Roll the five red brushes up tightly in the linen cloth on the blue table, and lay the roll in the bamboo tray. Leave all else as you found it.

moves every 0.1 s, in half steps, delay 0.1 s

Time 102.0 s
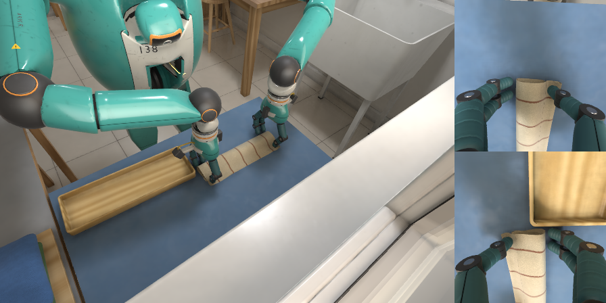C551 R490647354500600500442500582054t500464646i512535647m488535647e420572334 L537646386500600500557500418054t500536645i512465647m488465646e567566452

hold
Rt500505500i500495500m500495500 L500502500t500495500i500505500m500505500
R500504500
Ri500495500
R498502499t500505500i500495500m500495500 Lt500495500i500505500m500505500
Rt500506500i500495500m500495500 L500500500t500495500i500505500m500505500
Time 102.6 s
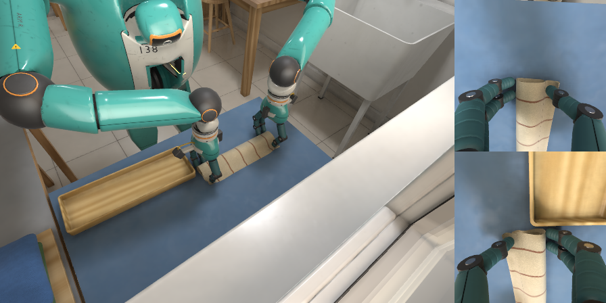C551 R490647354500600500442500582048t500466646i512531647m488532647e420572334 L537646386500600500557500418047t500533645i512468647m488469646e567566452

R499502502502500501500i500495500m500495500 Lt500495500i500505500m500505500
R499502502t500506500i500495500m500495500 Lt500495500i500505500m500505500
Rt500506500i500495500m500494500 Lt500495500i500505500m500505500
Rt500506500i500495500m500495500 Lt500495500i500505500m500505500
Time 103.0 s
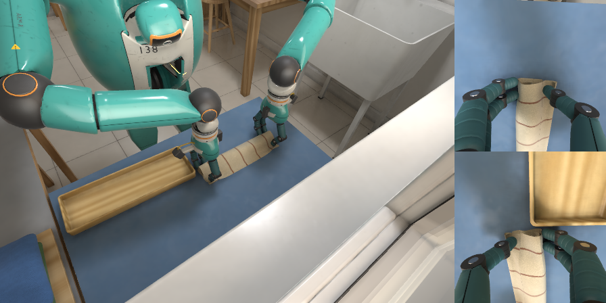C551 R490647354500600500442500582038t500471646i512525647m488526647e420572333 L537646386500600500557500418036t500528646i512474647m488475646e567566452

Rt500506500i500495500m500494500 Lt500495500i500505500m500505500
Rt500506500i500495500m500494500 Lt500495500i500505500m500505500
Rt500506500i500495500m500494500 L500502500t500495500i500505500m500505500
Rt500507500i500494500m500494500 Lt500495500i500505500m500505500
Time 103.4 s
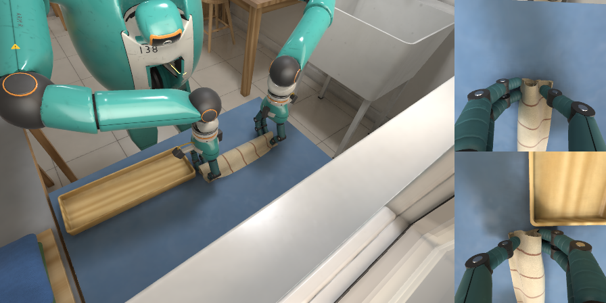C551 R490647354500600500442500582027t500476646i512520647m488520647e420572333 L537646386500600500557500418026t500523646i512479647m488480647e567566452

Rt500507500i500494500m500494500 Lt500495500i500505500m500505500
Rt500507499i500494500m500494500 Lt500495500i500505500m500505500
Rt500507499i500494500m500494500 Lt500494500i500505500m500505500
R497502501t500507499i500494499m500494499 Lt500494500i500505500m500505500
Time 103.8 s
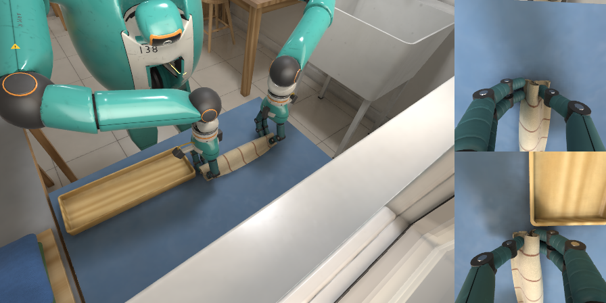C551 R490646354500600500442500582014t500482646i512513647m488514647e420572333 L537646386500600500557500418016t500518646i512485647m488485647e567566452

Rt500506499i500494499m500493499 Lt500494500i500505500m500506500
R500504500t500506500i500495500 Lt500498499i500505500m500506499
Rt500506499i500496500m500494499 Li500505500m500502499
R500502500t500503499i500496500m500494499 Li500505500
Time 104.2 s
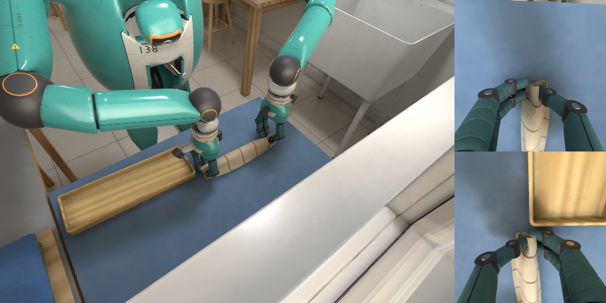C551 R490646354500600500442500582004t500487646i512507647m488510647e420572333 L537645386500600500557500418009t500515646i512491647m488488648e567566452

Rt500500499i500495500m500494499 L500502500i500505500
Ri500495500m500494499 Li500506500
Ri500495500m500493499 Lt500499500i500506500
Lt500496499i500503499m500504499
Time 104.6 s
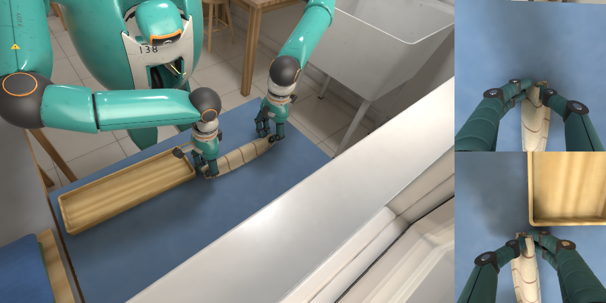C551 R490646354500600500442500582001t500487646i512503647m488508647e420572333 L537646387500600500557500418007t500516646i512496647m488487647e567566452

Rt500501500m500493500 Lt500491497i500505497m500508497
Rt500505498i500497498m500496498 Lt500486494i500508495m500512495
Rt500510496i500493496m500493496 Lt500491496i500505497m500509497
Rt500511496m500492496 Lt500498500i500501500m500502500
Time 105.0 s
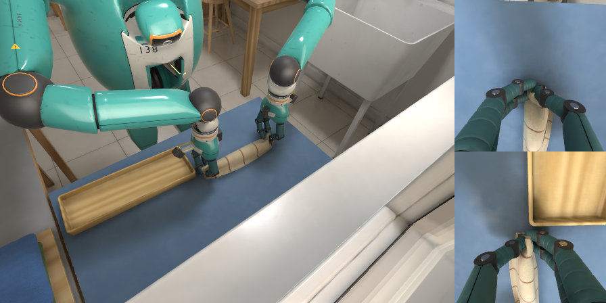C551 R490646354500600500442500582000t500486646i512501647m488505648e420572333 L537646387500600500557500418000t500508643i512501645m488494644e567566452

Rt500511496i500492497m500492496
Ri500491496m500493497 L500502500i500501500m500501500
Rt500511496m500492497 Lt500498499i500502499m500502499
R500504500t500512495i500490495m500492496 Lt500497499i500503499m500503499
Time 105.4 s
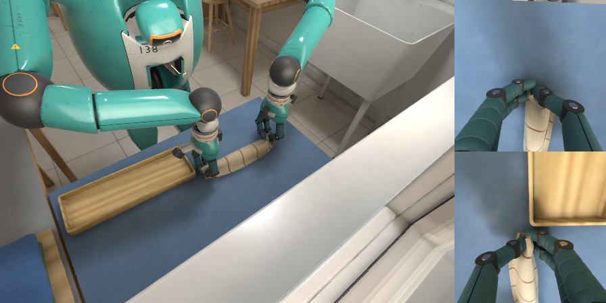C551 R490646354500600500442500582000t500488645i512501647m488503646e420572333 L537646387500600500557500418000t500508644i512500645m488494645e567566452

Rt500513494m500491496
Ri500489495
L501504498t500497499i500503499
R500502500 Lm500503500
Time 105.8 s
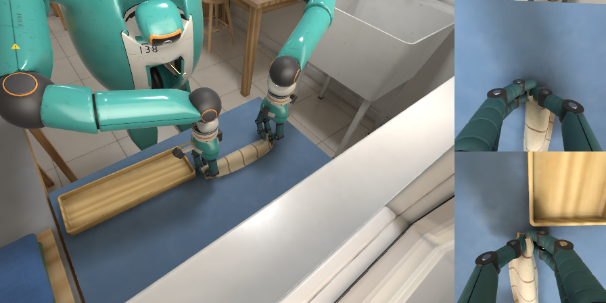C551 R490647354500600500442500582000t500489645i512501647m488503646e420572333 L537646387500600500557500418000t500508644i512501645m488494645e567566452

L500502500t500496498i500503498m500504499
Lt500495498i500504498m500505499
Lt500493497i500505497m500506497
Lt500492496i500506497m500507497
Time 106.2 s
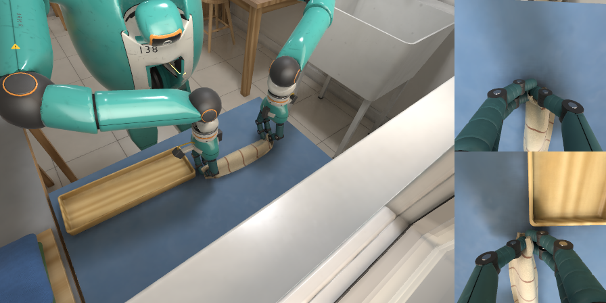C551 R490647354500600500442500582000t500489645i512501647m488503646e420572333 L537646387500600500557500418000t500507644i512502645m488494645e567566452

Li500507497
hold
Lt500494497i500505498m500506498
Lt500497499i500502499m500503499
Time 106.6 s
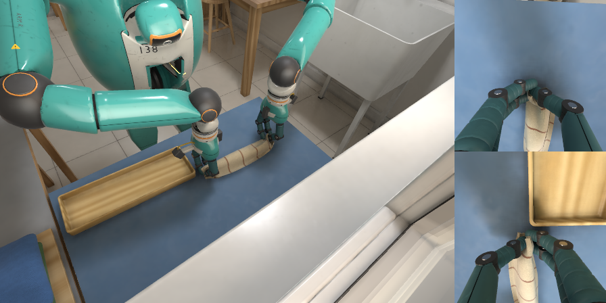C551 R490647354500600500442500582000t500489645i512501647m488502646e420572333 L537646387500600500557500418000t500507643i512503645m488495645e567566452

Lt500499500i500501500m500502500
hold
Lt500498499
Lt500496499i500503499m500503499
Lt500495498i500504498m500504498
Lt500494497i500505497m500505498
R500494500 L500492500t500492497i500506497m500507498
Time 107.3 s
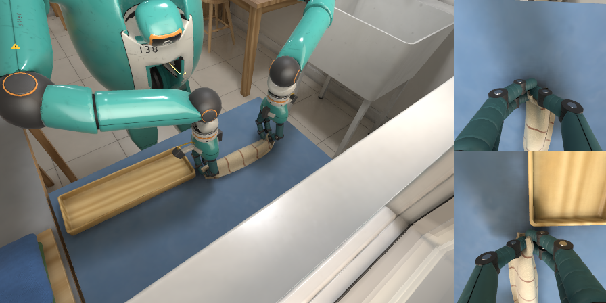C551 R490647354500600500442500582000t500489645i512501647m488502646e420572333 L537646387500600500557500418000t500507644i512502646m488495646e567566452

R500480500 L501478498501498498500t500491496i500507496m500508497
R500466500 L501464498t500493497i500505497m500506497
R500458500 L500458500m500507497
R500456500 L500456500t500492496i500506497
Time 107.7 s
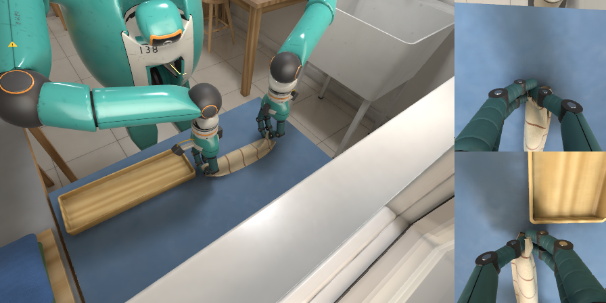C551 R490643354500600500443500582000t500489645i512501647m488502646e420570333 L537642386501600500558500419000t500507644i512503645m488495646e567564452

R500458500 L500456500
R500470500 L500466500
R500486500 Lm500508497
L500498500
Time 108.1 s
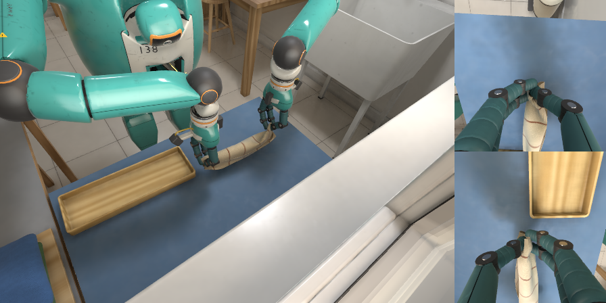C551 R490634354500600500443500582000t500489645i512501647m488502646e420565331 L537633386501600500558500419000t500507644i512503645m488495646e568560452

Lt500491496i500507497
hold
Li500507496m500508496
hold
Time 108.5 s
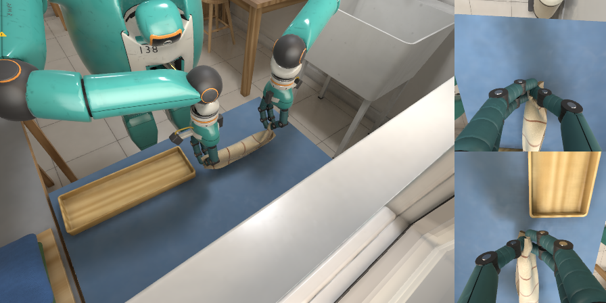C551 R490634354500600500443500582000t500489645i512501647m488502646e420565331 L537632386501600500558500419000t500507644i512503646m488495646e568559452

hold
hold
hold
hold
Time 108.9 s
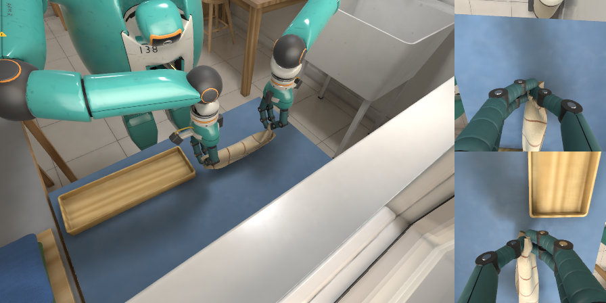C551 R490634354500600500443500582000t500489645i512501647m488502646e420565331 L537632386501600500558500419000t500507644i512503645m488495646e568559452

hold
hold
R504514500 L503516502
R506528501498500499500 L506530501499502502500
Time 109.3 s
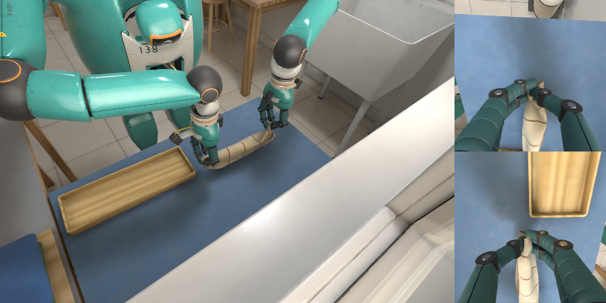C551 R490634354500600500443500582000t500489645i512501647m488502646e420565331 L537633386501600500558500419000t500507644i512503645m488495646e568559452

R506534501 L508534502
R507530499 L507530499
R505526498 L505528498
R504524497 L503524499
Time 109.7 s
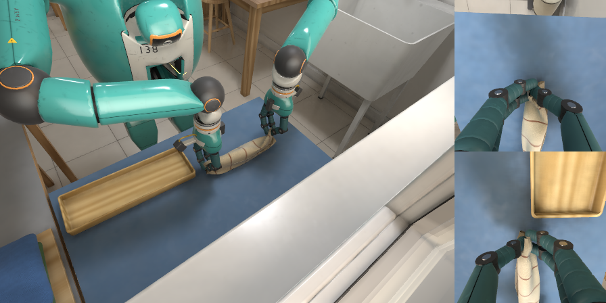C551 R492641354500600500442500582000t500489645i512501647m488502646e421568333 L539640387500600500557500418000t500507644i512503645m488495646e568563453

R502522497 L503522499
R501520498i500490495m500492496 L501520498
R500512500t500508496i500496497m500497498 L501514498t500495497i500501498m500504497
R500504500t500500499i500507499m500507500 Lt500504500i500490501m500496500
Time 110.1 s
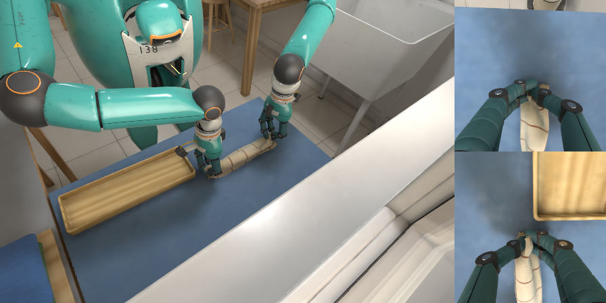C551 R492645354500600500442500582000t500489645i512501647m488502646e422571334 L539644386500600500557500418000t500507644i512503645m488495646e567565453

Rt500495500i500514500m500513501 Lt500510501i500484501m500490501
Rt500493501i500515500m500514501 Lt500511502i500483501m500489501
Rm500510501 Li500488501
Rt500497500i500505500m500504500 Lt500503501m500496500
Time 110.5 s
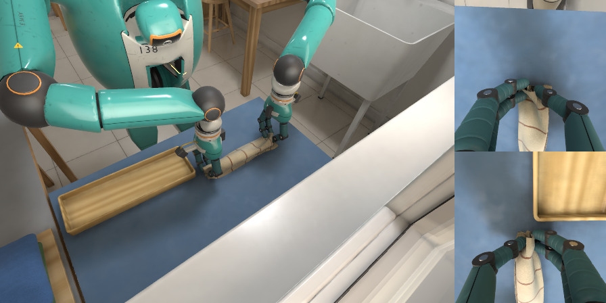C551 R492646354500600500442500582012t500484645i512513646m488514647e422571334 L539645386500600500557500418011t500516645i512488646m488486646e567566452

hold
hold
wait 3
Rt500495500i500505500m500505500 L500498500t500504500i500495500m500496500
R500494500t500488500i500512500m500512500 L500492500t500512500i500488500m500488500
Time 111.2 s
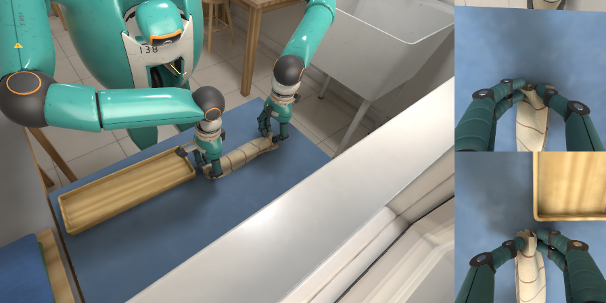C551 R492646354500600500442500582016t500483645i512516646m488516646e422571334 L539645386500600500557500418016t500517646i512484646m488484646e567566452

R500486500 L500486500
R502480501 L500482500
R500478500 L500478500i500496500
R500474500 L500474500
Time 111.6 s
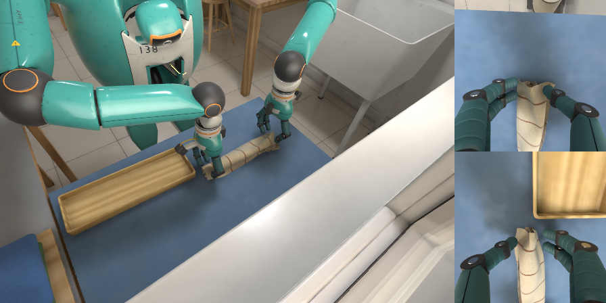C551 R492642354500600500442501582039t500471645i512527646m488527647e422570333 L539641386500600500557500418039t500529646i512473646m488473646e568565453

R500474500 L500472500
R500482500 L500482500
hold
hold
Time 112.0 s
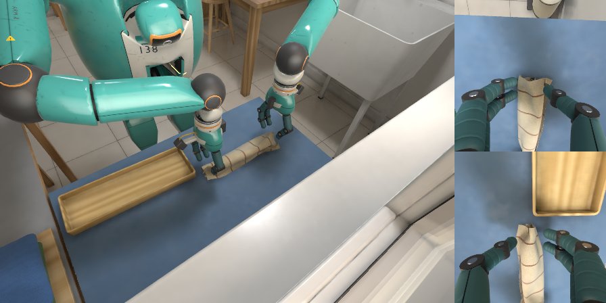C551 R492638354500600500443501582040t500471645i512528646m488528647e421567333 L539637386500600500557500418040t500529646i512472646m488472646e568562453

hold
R497508501t500504500i500495500m500495500 L489508499t500503500i500497500m500497500
R495516502502500501500 L480518498
R495518502t500504500m500495500 L482522499
R498516499t500504500i500495500m500495500 L491520500
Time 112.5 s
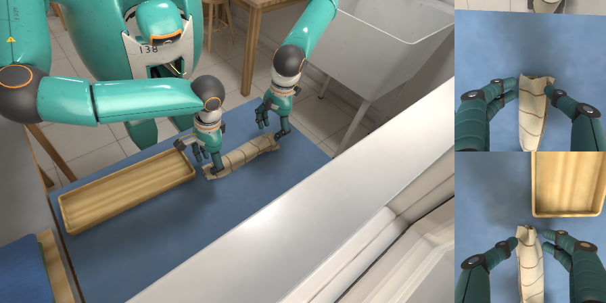C551 R492640354500600500442500582035t500473645i512525646m488525647e421568333 L537639386500600500557500418044t500531646i512470646m488470646e568563452

R500516500t500504500i500495500m500495500 L497520501
R500516500t500504500 L499520502
R500516500t500501500i500499500m500499500 L500520500
R500516500t500505499i500496499m500496499 L500520500
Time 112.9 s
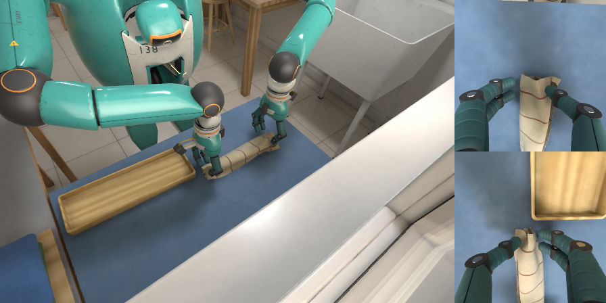C551 R491643354500600500443499582025t500478645i512520646m488520647e421570333 L536643386500600500557500418046t500532646i512469646m488469646e567566451

Rt500501500i500499500m500499500 L500512500
Rt500504499i500496499m500496499
Rt500499501i500501501m500501501
hold
Rt500502501i500497501m500497501
